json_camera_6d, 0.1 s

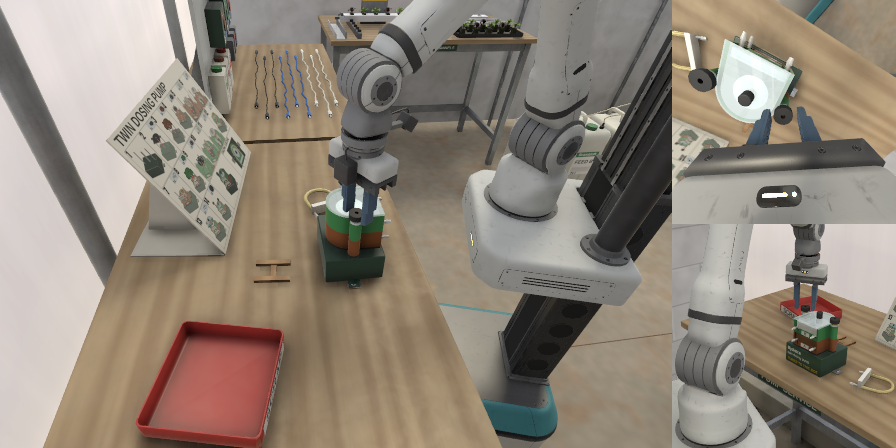R 38 -23 667, -3 76 65, 64 51 -57, 36. Base. Camera 575, 3 -77 -64
{"arm": {"position": [0.038, -0.023, 0.667], "rotation": [0.766, -0.398, 0.505, 0.642, 0.513, -0.570], "gripper": 0.036}, "base": [0.000, 0.000, 0.000]}

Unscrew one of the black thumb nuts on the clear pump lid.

{"arm": {"position": [0.037, -0.019, 0.670], "rotation": [0.766, -0.397, 0.506, 0.642, 0.513, -0.569], "gripper": 0.036}, "base": [0.000, 0.000, 0.000]}
